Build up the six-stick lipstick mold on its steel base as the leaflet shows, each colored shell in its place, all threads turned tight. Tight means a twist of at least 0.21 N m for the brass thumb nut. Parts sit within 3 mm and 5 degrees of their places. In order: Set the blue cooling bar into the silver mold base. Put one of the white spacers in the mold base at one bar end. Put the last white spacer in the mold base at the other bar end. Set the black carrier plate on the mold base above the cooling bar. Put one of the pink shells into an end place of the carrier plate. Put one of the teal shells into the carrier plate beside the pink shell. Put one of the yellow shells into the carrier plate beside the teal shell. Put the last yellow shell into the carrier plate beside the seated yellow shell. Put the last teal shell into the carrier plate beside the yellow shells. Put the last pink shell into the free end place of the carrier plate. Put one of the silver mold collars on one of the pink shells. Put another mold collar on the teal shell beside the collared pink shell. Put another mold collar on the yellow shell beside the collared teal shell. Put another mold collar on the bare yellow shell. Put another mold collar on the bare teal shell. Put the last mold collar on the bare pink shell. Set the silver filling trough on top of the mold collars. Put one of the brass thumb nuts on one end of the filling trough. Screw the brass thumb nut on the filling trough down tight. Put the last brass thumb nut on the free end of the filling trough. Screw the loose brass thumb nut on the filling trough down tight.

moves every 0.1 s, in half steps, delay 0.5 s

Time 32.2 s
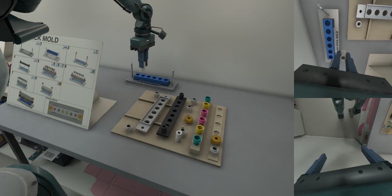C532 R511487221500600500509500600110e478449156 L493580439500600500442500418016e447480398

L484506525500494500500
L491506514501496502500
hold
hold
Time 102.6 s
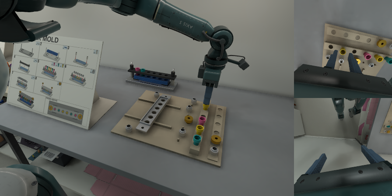C532 R511487221500600500509500600110e478450156 L551591383500600499459499409034e482509393

hold
hold
hold
L500500500500500500482
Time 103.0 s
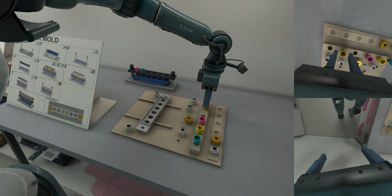C532 R512487221500600500509500600110e478450156 L551596383499600499459499409034e483511392

hold
hold
hold
hold
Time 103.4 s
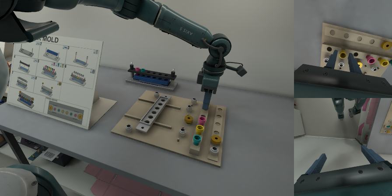C532 R511487221500600500509500600110e478450156 L551597383500600499459499409034e483511392

L500500500500500500494
hold
hold
L500496500
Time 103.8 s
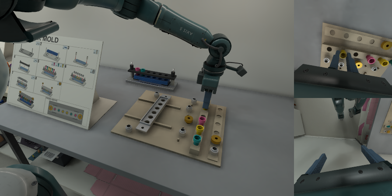C532 R511487221500600500509500600110e478450156 L551597383500600499459499409021e483511392

L500488500
L500474500
L500464500
L488460515
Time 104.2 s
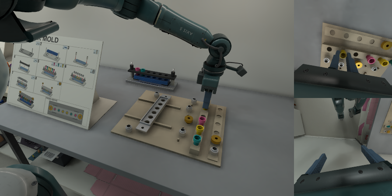C532 R511487221500600500509500600110e478450156 L551597383500600499459499409021e483511392

L465464545
L442472571
L431480584
L430484586
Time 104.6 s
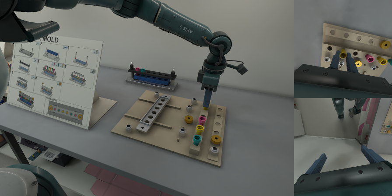C532 R511487221500600500509500600110e478450156 L551594383500600499459499409021e482510393

L431486588
L430490586
L429490589
L429490587
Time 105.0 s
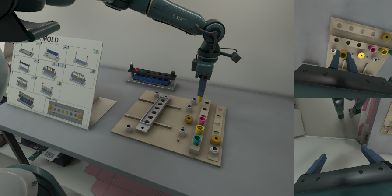C532 R511487221500600500509500600110e478450156 L543586393500600499459499409021e472502397

L430490586
L430490586
L432490586
L436494581
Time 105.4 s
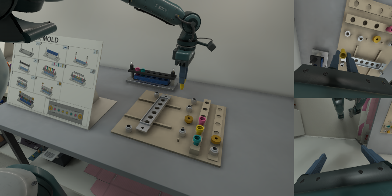C532 R512487221500600500509500600110e478450156 L531584410500600499459499409021e464497399

L443496573
L451498562
L459500551
L469504536
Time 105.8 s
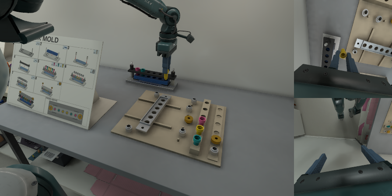C532 R511487221500600500509500600110e478450156 L517582428500600499459499409021e457491399

L479506525
L488506515503500501500
hold
hold
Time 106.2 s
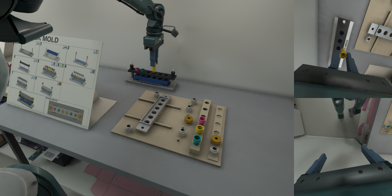C532 R511487221500600500509500600110e478450156 L504581445500600499459499409021e456491399

hold
hold
hold
L500508500499500498500
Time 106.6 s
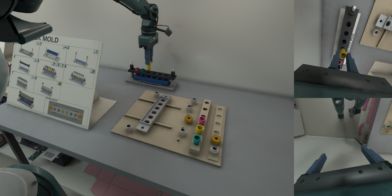C532 R511487221500600500509500600110e478450156 L500582450500600500459500409021e457492399

L500516500
L500528500
L500534500
L500536500
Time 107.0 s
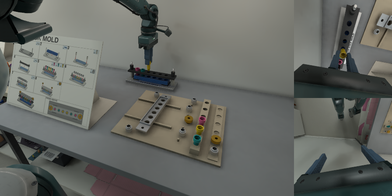C532 R511487221500600500509500600110e478450156 L500582450500600500459500409021e457492399

L500532500
L500526500
L500518500
L500510500
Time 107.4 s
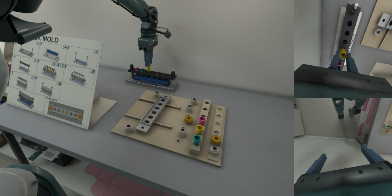C532 R511487221500600500509500600110e478450156 L500585450500600499459500409021e458493399

hold
hold
L502500499498500501513
hold
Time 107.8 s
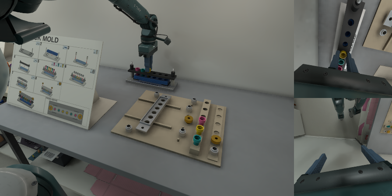C532 R511487221500600500509500600110e478450156 L500592450500600499459500409021e461497399

L500500500500500500500
hold
L498494501
L500484500
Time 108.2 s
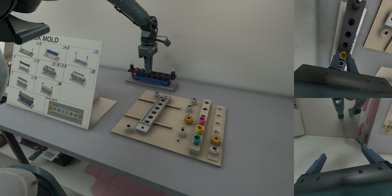C532 R511487221500600500509500600110e478450156 L500593450500600499459500409022e462498399

L508476485
L517474459
L528480429
L536490409e466474500
